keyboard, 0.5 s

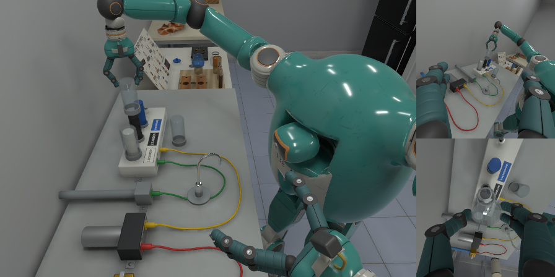R -282 444 868, -1 100 0, 93 1 36, 48, tips 0 -33 145, 12 33 147, -12 33 146. L 70 349 266, -58 7 81, 78 -25 58, 126, tips 0 75 145, 12 -74 147, -12 -74 147. Base. Camera 1554, -1 63 78, 100 2 0

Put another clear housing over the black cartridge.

R> a1 f41 x15
